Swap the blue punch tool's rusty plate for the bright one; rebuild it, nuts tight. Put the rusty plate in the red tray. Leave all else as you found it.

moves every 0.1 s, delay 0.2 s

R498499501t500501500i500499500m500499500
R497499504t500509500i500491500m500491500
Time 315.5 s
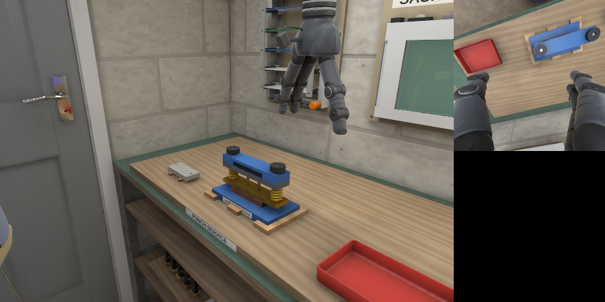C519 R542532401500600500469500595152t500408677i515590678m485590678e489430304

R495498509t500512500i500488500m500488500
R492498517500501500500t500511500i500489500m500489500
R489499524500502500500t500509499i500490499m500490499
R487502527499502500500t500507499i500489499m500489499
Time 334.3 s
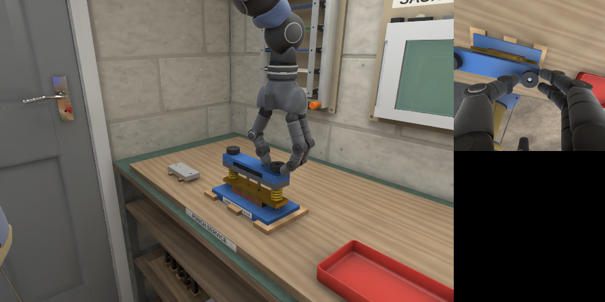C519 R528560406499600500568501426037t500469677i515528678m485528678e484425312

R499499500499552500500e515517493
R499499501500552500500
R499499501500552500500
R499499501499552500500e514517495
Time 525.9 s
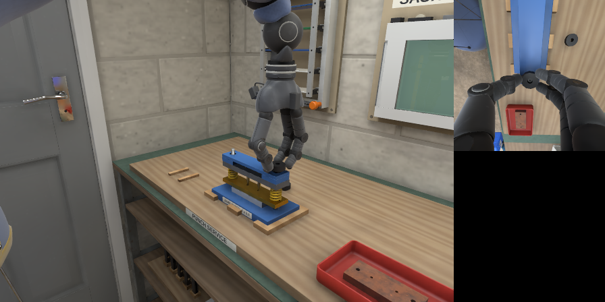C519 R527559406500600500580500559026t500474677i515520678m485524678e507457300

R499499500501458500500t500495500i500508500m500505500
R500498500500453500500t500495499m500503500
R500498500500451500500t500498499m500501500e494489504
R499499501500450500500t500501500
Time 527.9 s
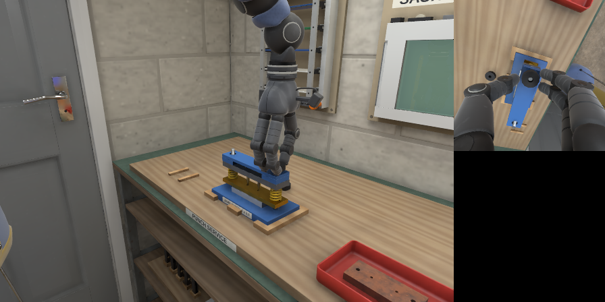C519 R528559406500600500445500416038t500469677i515530678m485530678e488430310

R499498501500448500500
R499499501500448500500
R499499501501448500500e485488513
R499499500501447500500
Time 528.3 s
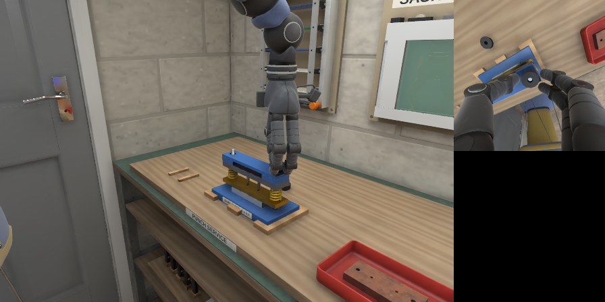C519 R527559406500600500519500402038t500469677i515530678m485530678e481424314

R498498500501446500500
R498499500500447500500
R499499500500450500500
R499499500500456500500e491496510
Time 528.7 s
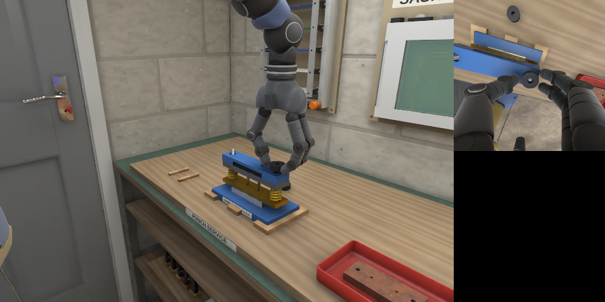C519 R527560406500600500588500452038t500469677i515530678m485530678e472417322

R498498500501474500500
R499498500500491500500
R499499500500499500500
hold
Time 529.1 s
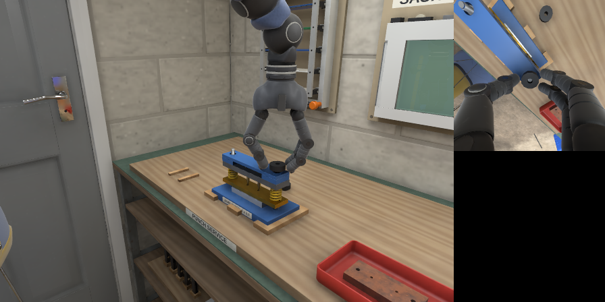C519 R527559406500600500600500492038t500469677i515530678m485530678e469415324

Rt500505500i500496500m500496500
R498498501e507504498
R498498502500501500500t500505500i500496500m500496500e510506496
R499499501t500505500i500496500m500496500e511507495
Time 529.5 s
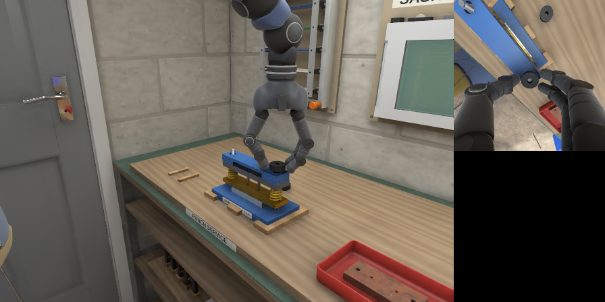C519 R527560406500600500600500492034t500472677i515528678m485528678e469415324

Rt500501500i500496500m500495500e510508495
R498499501500501500500i500496500m500501500e510508495
R498499501500504500500i500496501m500501500e512509494
R499499501500508500500i500496501e517512491
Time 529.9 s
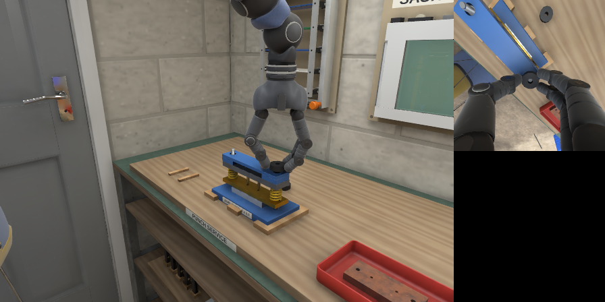C519 R527559406500600500600500491027t500475677i515523678m485525678e472417321

R499499501499514500500t500503499i500499499m500497499e520516488
R499499501499525500500t500507498i500497498m500494498
R499500501500535500500t500511497i500495498m500491498
R499499501500545499500t500510497i500494498
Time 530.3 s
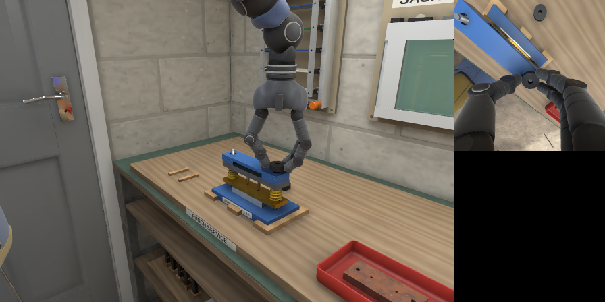C519 R527559406499600500597501475026t500475677i515521678m485526678e478421317

R499499500499551499500t500510497i500493498m500491498
R499499500499553500500
R499499500500552500500e517517492
R499499500500551500500
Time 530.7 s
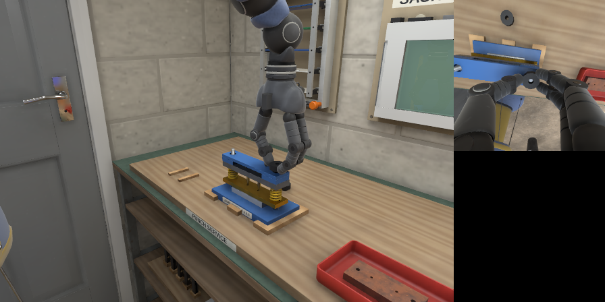C519 R528560406500600500552500414024t500477676i515521678m485525678e487429310

R498499500499551500500
R498499500499552500500e515517495
R498499500499552500500
R497499500500551500500
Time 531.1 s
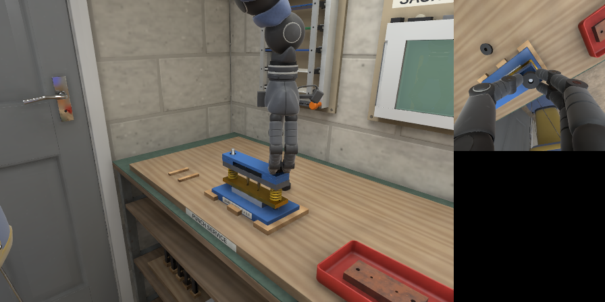C519 R528560406500600500488500401024t500477677i515521678m485525678e491434307

R497499500500551500500e514517495
R497499501499551500500
R497499501499551500500
R497499502500552500500e511517497
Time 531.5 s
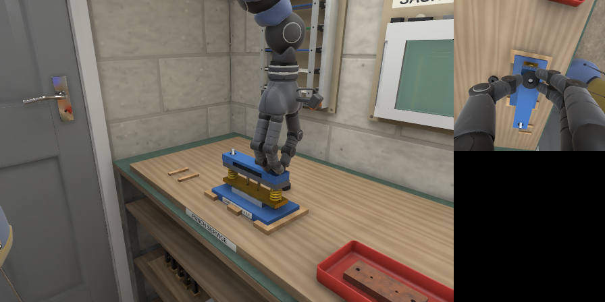C519 R528560405500600500417500444024t500476677i515521678m485524678e498441304

R496499502500552500500
R496499502499551500500
R497499502499550500500e510516499
R497499503500549500500
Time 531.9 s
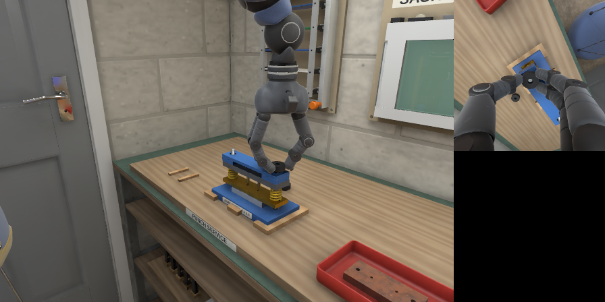C519 R528560405501600500401501516024t500476677i515520678m485524678e502448301

R497499503500549500500e509515498
R497499503500549500500
R497499503500549500500e508514500
R498499503500549500500
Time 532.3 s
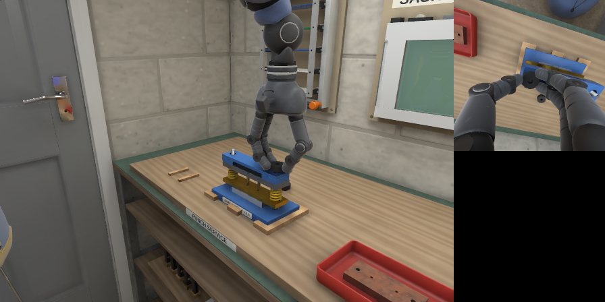C519 R528560405500600500430500572024t500476677i515520678m485524678e505452300

R498499503500549500500e508514500
R498499503500549500500
R498499503500548500500t500511496i500496498m500494498e505510500
R499499503500546500500e498496502
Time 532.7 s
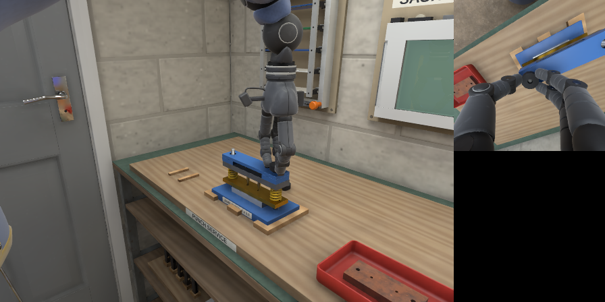C519 R527560405500600499504501600024t500476677i515520678m485524678e509459300

R499499503500546500500e498496502
R499498503500547499500
R499499503500544499500e505511499
R499499502500527500500
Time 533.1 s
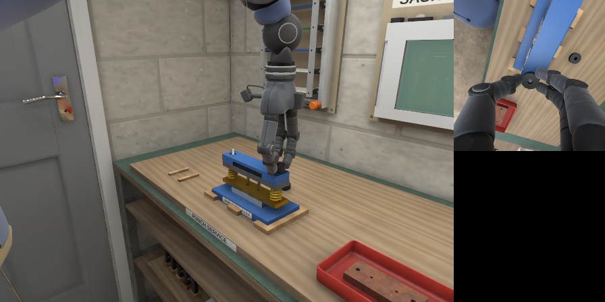C519 R527560405500600499567501574024t500476677i515520677m485524678e509459300

hold
hold
hold
Rt500505498i500498499m500497499e499497500
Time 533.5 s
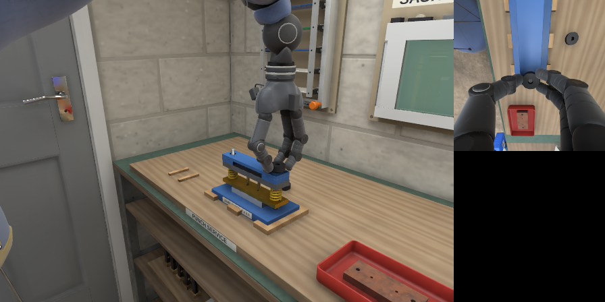C519 R527560406500600499583501556024t500476676i515521677m485524678e509460300

R499499502501499500500t500499500i500501500m500501500e496492501
R499499502500496500500t500498500i500502500m500502500e495490501
R499498501500491500500t500497500i500503500m500503500e496493502
R499499501500479500500t500497500i500504500m500504500
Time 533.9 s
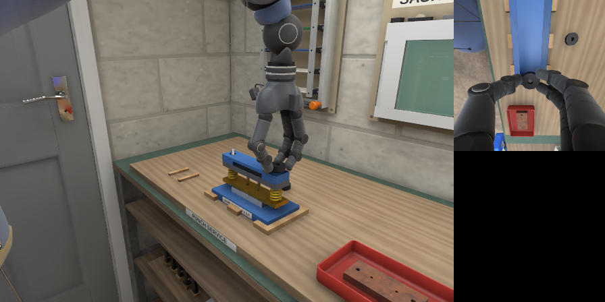C519 R527560406499600500582501557026t500475677i515521677m485525678e508458300

R499499501501468500500t500495500i500506500m500505500
R499498500501458500500m500503500
R499498499500453499500t500498500i500504501m500501500
R499499500500451499500
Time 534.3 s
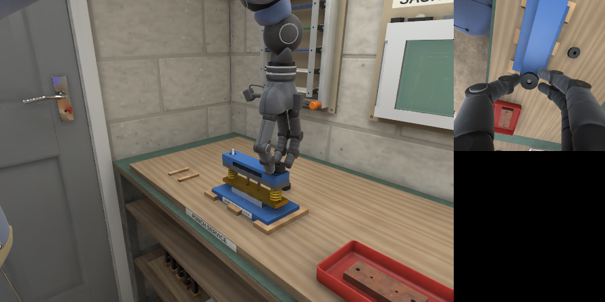C519 R527560406499600500557500582035t500470677i515526677m485530678e507455300

R499499501500450500500e493488504
R500499501500450500500
R500498501500450500500
R499499500500450500500e492488504
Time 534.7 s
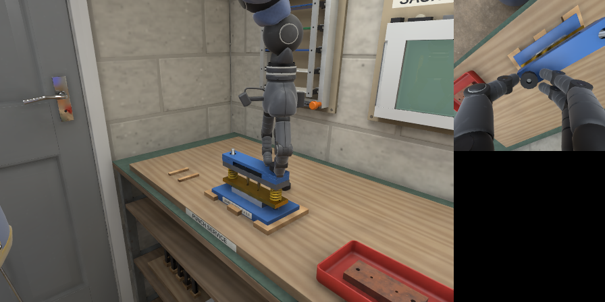C519 R527560406500600500488500599038t500469677i515529678m485530678e504451301

R499498500500450500500
R499498501501450500500e491487505
R499499501501451500500
R499498501500451500500
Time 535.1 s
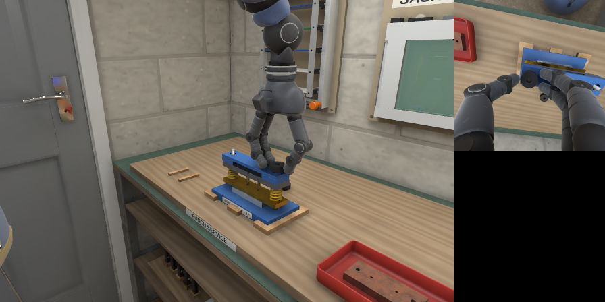C519 R527560406500600500419500558038t500469677i515529678m485530678e499443303

R499499501500449500500e489486508
R499499501500448500500
R499498501501448500500
R499498501501448500500e488486507
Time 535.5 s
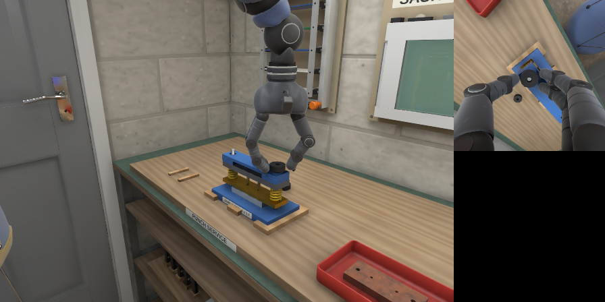C519 R528560406500600500400500497038t500469677i515529678m485530678e496439305

R499499500501448500500
R498499501500448500500
R498499501500448500500e487487511
R499498501501448500500
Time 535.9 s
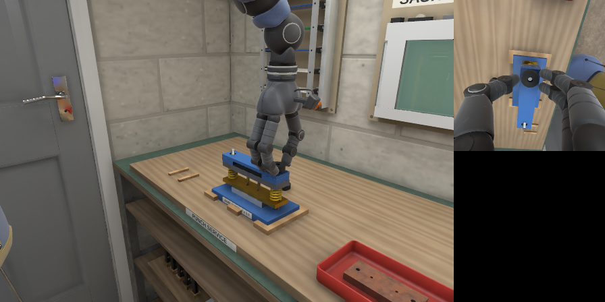C519 R528560406500600500430500428038t500469677i515529678m485530678e490432308

R499498500501448500500e485486510
R499498500501448500500
R498499501500448500500
R498499501500448500500
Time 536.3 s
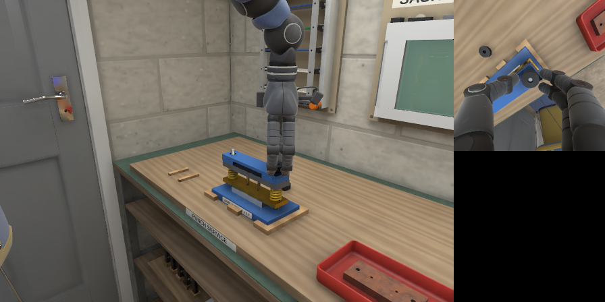C519 R527560406500600500500500400038t500469677i515529678m485530678e483425313

R499499500501448500500e483487514
R499498500501446500500
R498498500501447500500
R498499500500450500500
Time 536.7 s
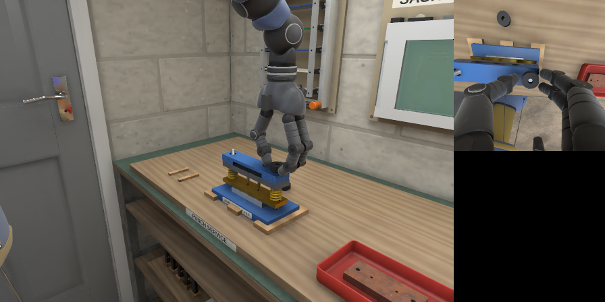C519 R527560406500600500577500436038t500469677i515529678m485530678e473418320

R499499500500456500500e493496509
R499498501500473500500
R499499500
hold
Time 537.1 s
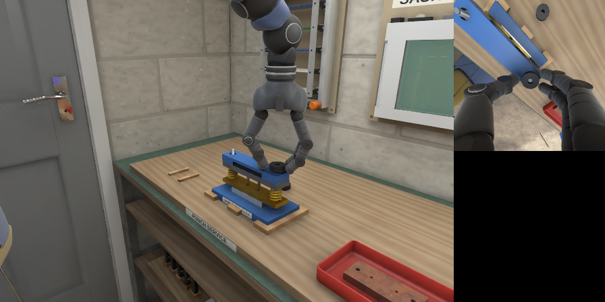C519 R527560406500600500599500489038t500469677i515529678m485530678e469415324

hold
Rt500505500i500494500m500495500e507505496
R498498501
R498499500500501500500t500505500e510507493
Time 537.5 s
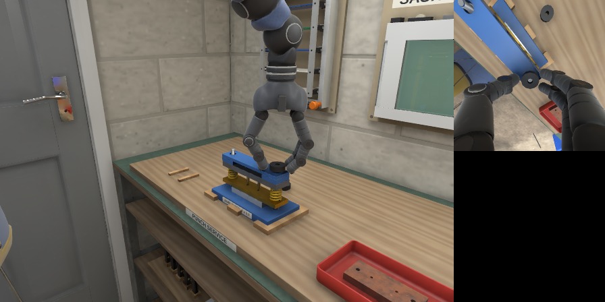C519 R527560406500600500600500492038t500469677i515529678m485530678e469415325

R498498501t500505500i500494500m500495500e511507492
R499499501500502500500t500505500i500494500m500500501e512508493
R499499501500503500500t500502500i500499500m500500499e512508494
R498499501500507500500t500504499i500497499m500497499e516512490
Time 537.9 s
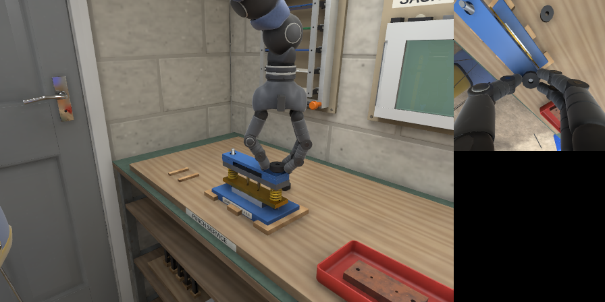C519 R527560406500600500600500491027t500475677i515523679m485526678e472417321

R499499501500513500500t500508497i500494498m500493498e520515488
R499499501500524500500i500494497
R499499501499535500500t500508497i500493497m500492498
R499499501499544499500t500508497
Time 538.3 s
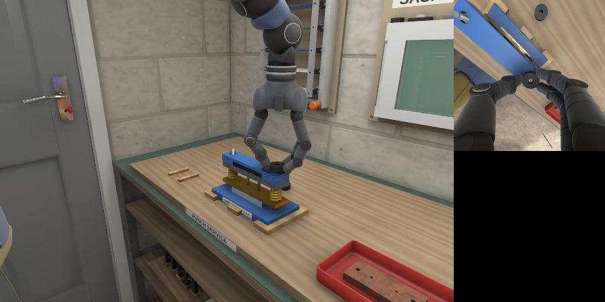C519 R527560406499600501597501476025t500476677i515522679m485525678e478421317

R499499501499550499500t500509497i500492498m500492498
R499498501500552500500t500510497i500491498m500491498
R499499501500552500500t500511496i500490497
R499498500500552500500
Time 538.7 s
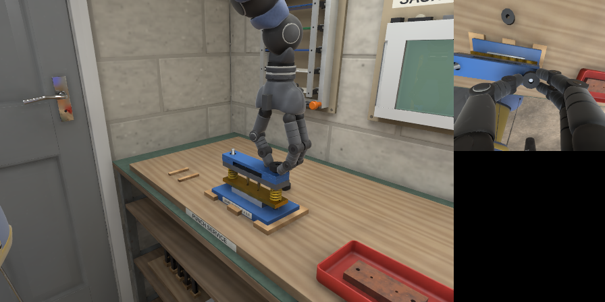C519 R527560406500600500554500416024t500477676i515522678m485525678e486428311

R499499501499552500500i500491497e515517494
R499499501499552500500
R498498500499551500500
R498499500500551500500e514517494
